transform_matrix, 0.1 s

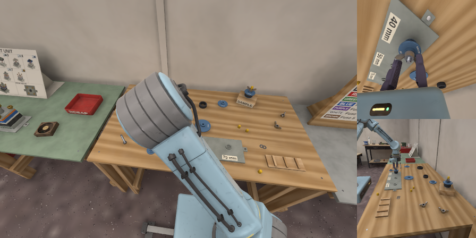R 433 255 82, -1 0 -100, 66 75 0, 32. Base. Camera 17 194 653, 65 8 -76, 12 -99 0
matrix: -0.749 0.662 -0.005 0.433 0.662 0.749 0.004 0.255 0.007 0.000 -1.000 0.082; gripper: 0.032
base: 0.000 0.000 0.000

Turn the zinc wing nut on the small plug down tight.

matrix: -0.602 0.798 -0.013 0.435 0.799 0.602 0.005 0.252 0.012 -0.007 -1.000 0.081
